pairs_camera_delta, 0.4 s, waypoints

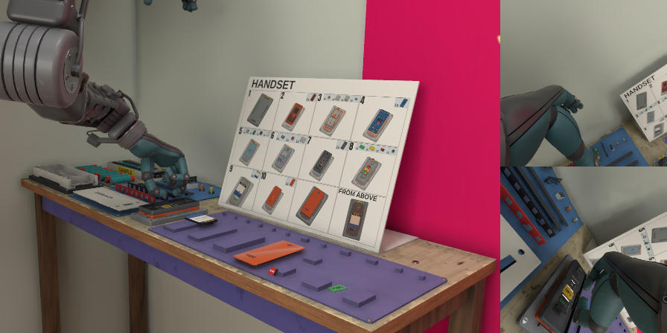R -161 65 1055, 29 95 -15, 72 -11 68, 6, tips 18 32 106, 18 62 108, 7 43 74, -10 40 66. L -174 -362 1132, -2 98 18, -72 11 -68, 96, tips 15 12 123, 21 -106 124, 4 -106 125, -13 -107 122. Base. Camera 296, 2 -98 -18

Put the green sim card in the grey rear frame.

R: position x=+36 y=-4 z=-50 rotation rx=+4.4 ry=-0.5 rz=+6.2 grip=+30 thumb thumb_x=-4 thumb_y=-23 thumb_z=+11 index index_x=-3 index_y=+23 index_z=+11 middle middle_x=+0 middle_y=+0 middle_z=+0 ring ring_x=+0 ring_y=+0 ring_z=+0 | L: position x=+0 y=+0 z=+0 | base forward=+0 left=+0 turn_left=+0.0
